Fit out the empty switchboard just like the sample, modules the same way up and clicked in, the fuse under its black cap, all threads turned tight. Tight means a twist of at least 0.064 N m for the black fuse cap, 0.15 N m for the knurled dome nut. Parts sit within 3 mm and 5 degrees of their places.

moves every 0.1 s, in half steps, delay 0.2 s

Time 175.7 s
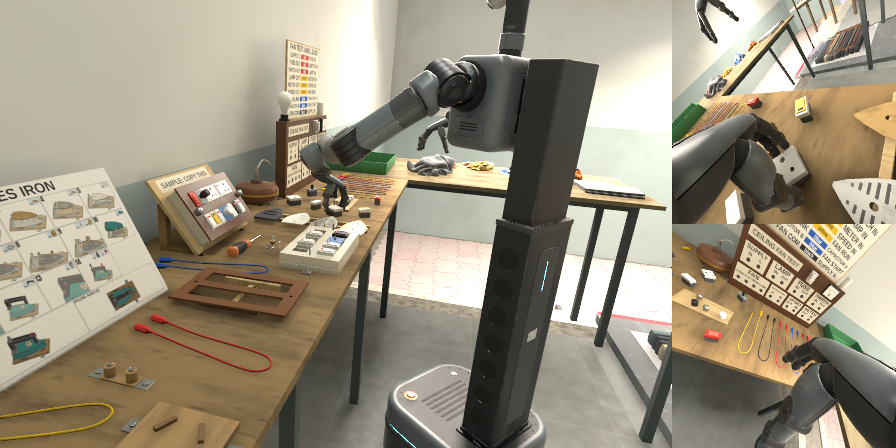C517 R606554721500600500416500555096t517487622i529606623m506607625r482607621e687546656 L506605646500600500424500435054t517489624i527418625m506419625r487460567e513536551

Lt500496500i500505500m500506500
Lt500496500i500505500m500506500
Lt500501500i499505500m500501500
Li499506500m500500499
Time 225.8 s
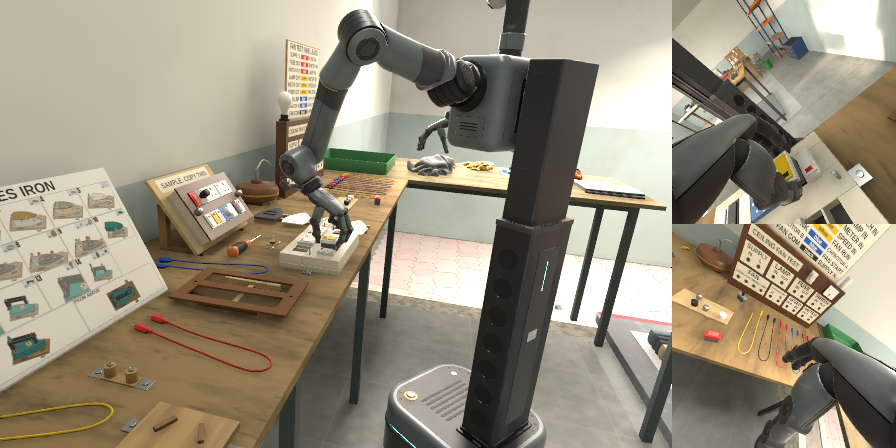C517 R606554721500600500416500555096t517487622i529606623m506607625r482607621e687546656 L503595527502600501404502528040t518483624i526426624m506427624r486457556e514472509

L500510500
L500508500
hold
hold
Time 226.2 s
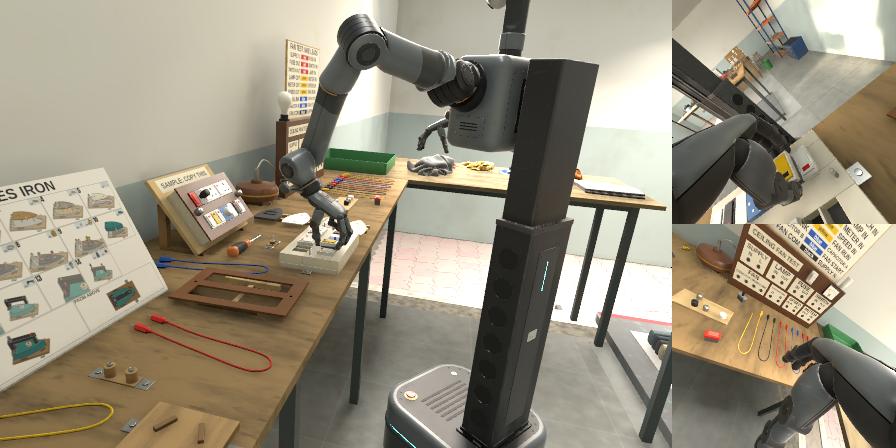C517 R606554721500600500416500555096t517487622i529606623m506607625r482607621e687546656 L503597527502600501404502528040t518483624i526426624m506427624r486457556e514475508

L500504500t501486498i499507499m500507499
L500508500t500495500i500503500m500502500
L500512500t500501500i500499500m500499500
L500512500t500501500i500499500m500499500
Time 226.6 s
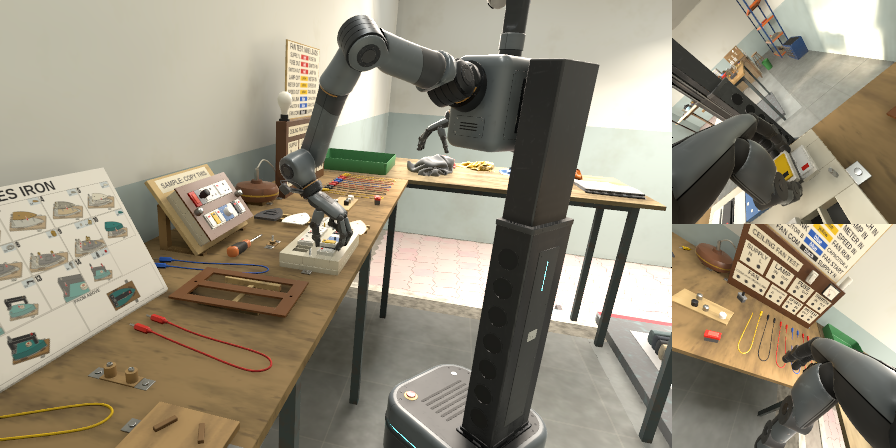C517 R606554721500600500416500555096t517487622i529606623m506607625r482607621e687546656 L503598527502600501404502528040t518483624i526426624m506427624r486457556e514475508

Lt500501500i500498500m500498500
L500498500t500502500i500498500m500498500
L500484500t500505500i501494500m500493500r500501502
L501472499t500511500i501489500m500488500r500502506
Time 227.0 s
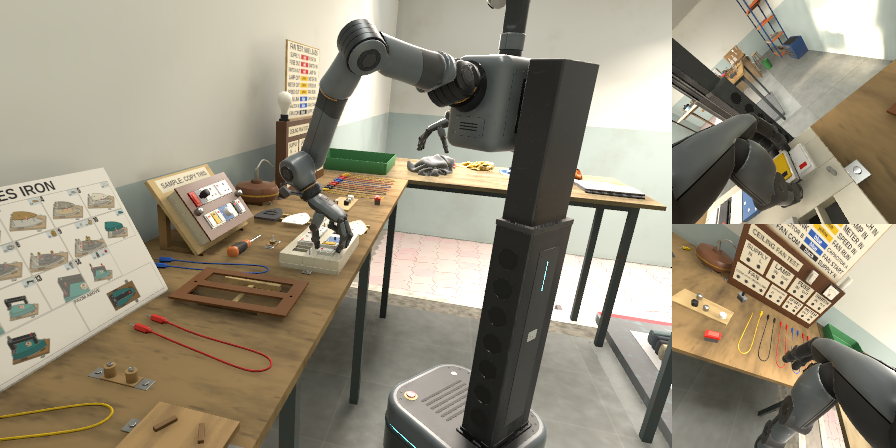C517 R606554721500600500416500555096t517487622i529606623m506607625r482607621e687546656 L503599527502600501404502528044t518485624i526424624m506425625r486457556e514477507

L509470498499500499500t499512500i501487500m500486500r500502507
L517474495499500496500t499508500i501490500r500502507
L529482493499500496500r500501505
L539492489497500494500
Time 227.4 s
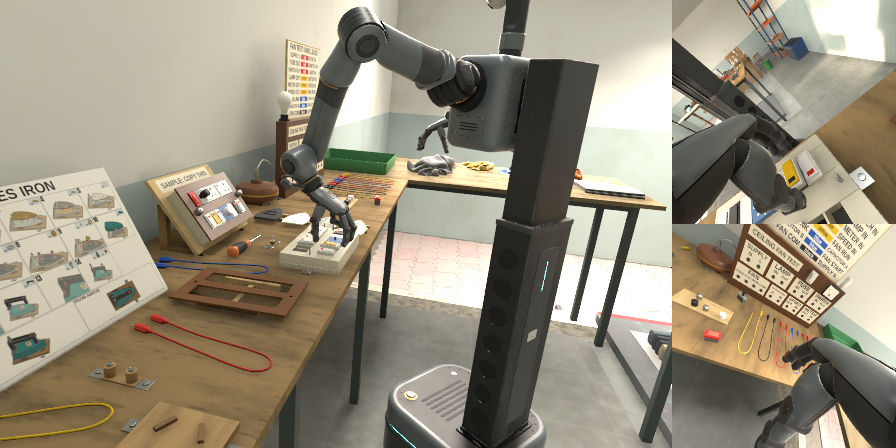C517 R606554721500600500416500555096t517487622i529606623m506607625r482607621e687546656 L504594527503600500404502528067t517496624i527413625m506412625r487459562e514471510

L536498489497500494500r500500502
L527502491499500496500
L517510495
L504520499
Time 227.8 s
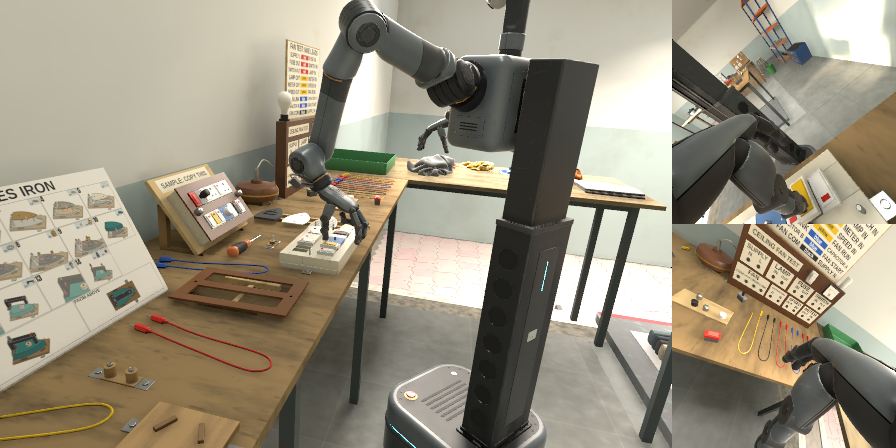C517 R606554721500600500416500555096t517487622i529606623m506607625r482607621e687546656 L512592525506600499404506527072t517497624i528409625m506409625r487460566e514466513

L500526500
L500530500
L500532500
R496500498 L497528500t499497500
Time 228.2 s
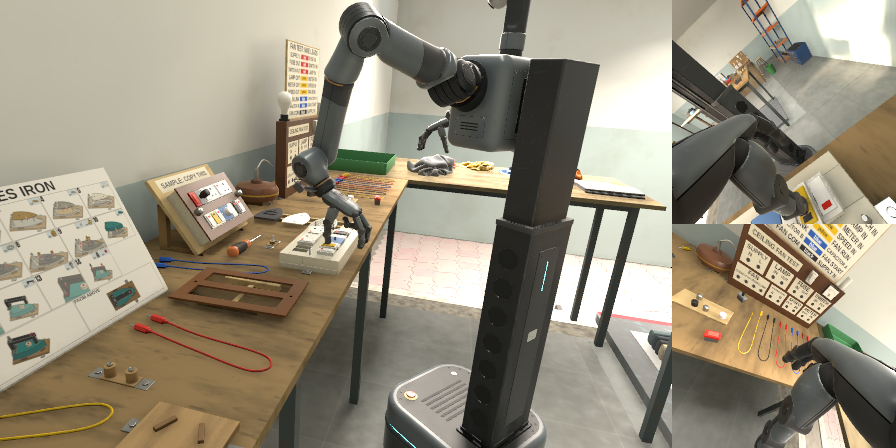C517 R607554721500600500416500555096t517487622i529606623m506607625r482607621e687546656 L513595524505600499404505527073t518499623i528409625m506409625r487460566e514468512

hold
hold
Lt498496501
hold
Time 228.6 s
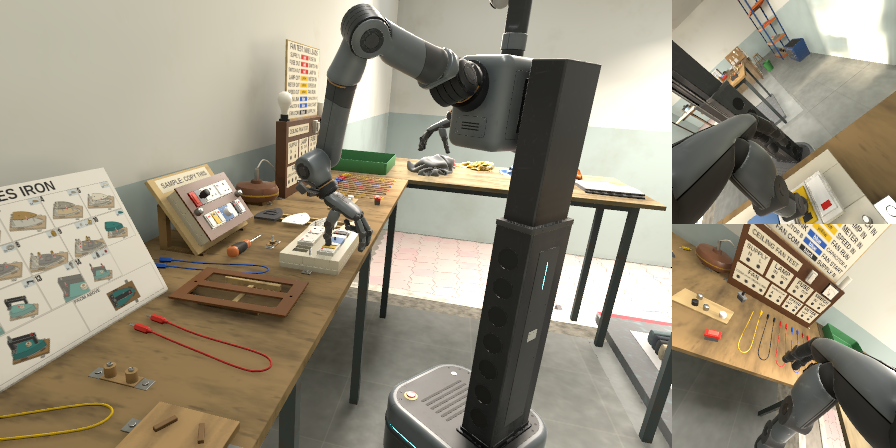C517 R607555721500600500416500555096t517487622i529606623m506607625r482607621e687546656 L514596524502600499404502527073t518499623i528409625m506409625r487460566e514469511

hold
L497512500
L496496501t498496501
L496468501
L498438507t499499500
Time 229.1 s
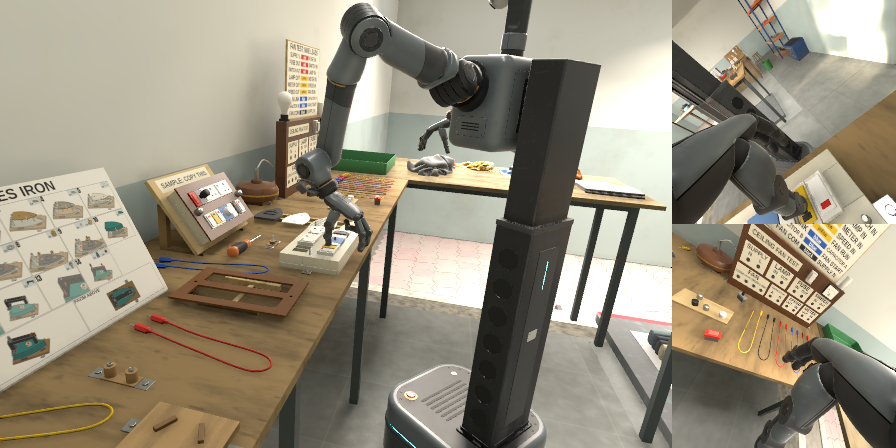C517 R607555721500600500416500555096t517487622i529606623m506607625r482607621e687546656 L513596524502600499404502527073t517498623i528409625m506409625r487460566e514469511

L500428533499494496500t501502500
R504502502 L497438565500488497500
L491464606500480497500
R496500498 L483486638499472499500
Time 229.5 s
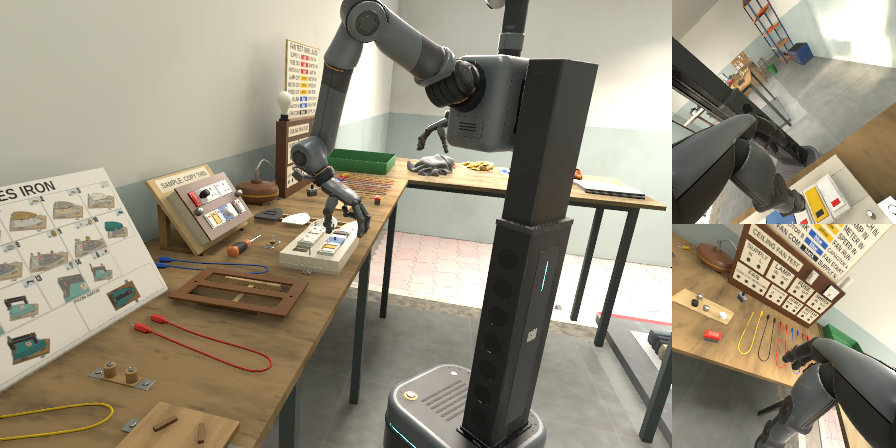C517 R606554721500600500416500555096t517487622i529606623m506607625r482607621e687546656 L512586527506600499404506526070t516495624i528409625m506409625r487460566e515459518

L484498648500470500500
L488500644501470501500
L492500645501468501500
L495500651501466501500
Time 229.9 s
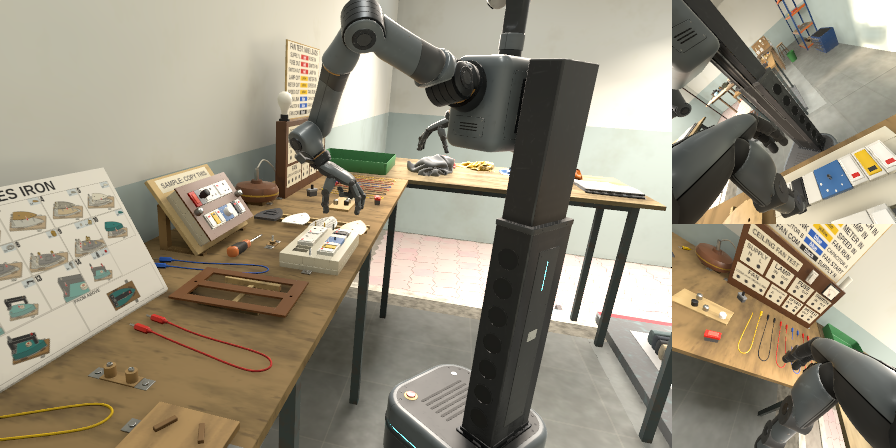C517 R606554721500600500416500555096t517487622i529606623m506607625r482607621e687546656 L510580555507600499401507508071t517497624i528409625m506409625r487460566e513469512

L498502654500466503500
R500502503 L501502651500466503500
R501502501 L507502646501466501500
L511500639503466503500
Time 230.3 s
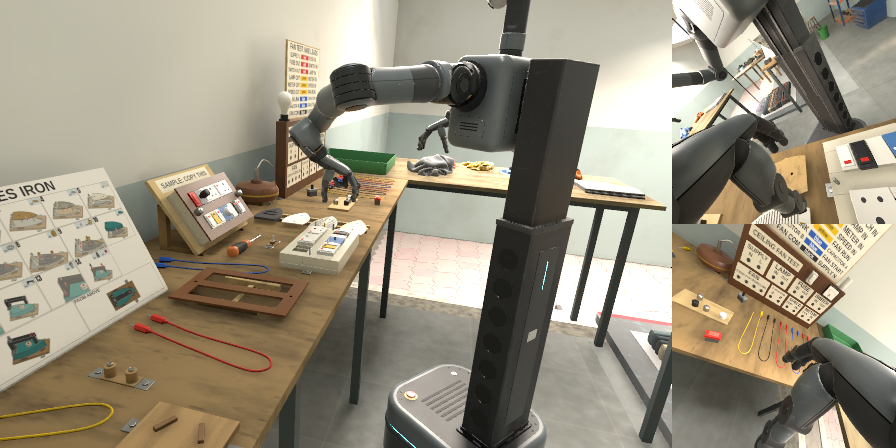C517 R606554721500600500416500555096t517487622i529606623m506607625r482607621e687546656 L509580587506600500402506484071t517497624i528409625m506409625r487460566e510501511

L514500631501464504500
L517500625501464504500
L518500620503466503500
R497500500 L521500617501466501500
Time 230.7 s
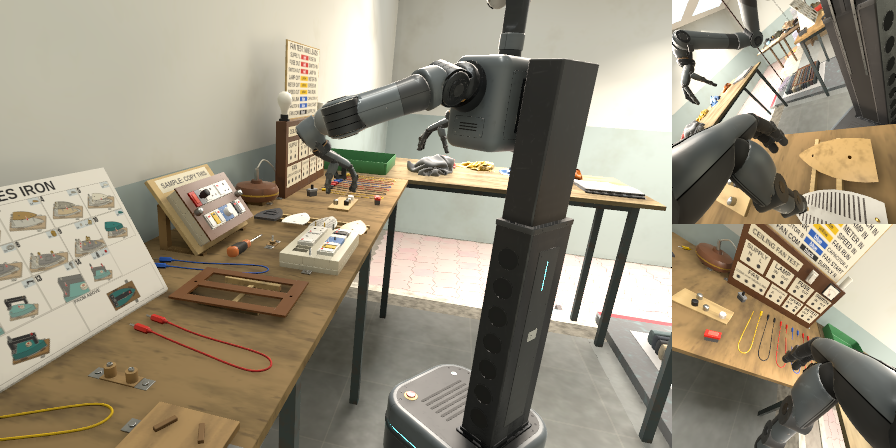C517 R607554721500600500416500555096t517487622i529606623m506607625r482607621e688546656 L510580618505600501409505459071t517497624i528409625m506409625r487460566e506517527

L525500610501464501500
R500500500 L529500606503464503500e503518562
L533500600503466503500
L537500594501466501500
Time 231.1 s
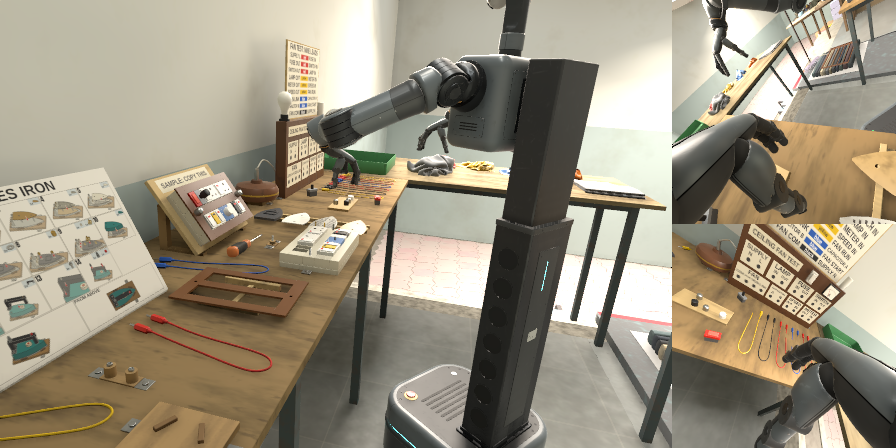C517 R606554721500600500416500555096t517487622i529606623m506607625r482607621e687546656 L515580644504600501422503437071t517497624i528409625m506409625r487460566e506525543

L542502590501464501500
L543502585500464503500
L546500580500466503500
L549500574503466503500
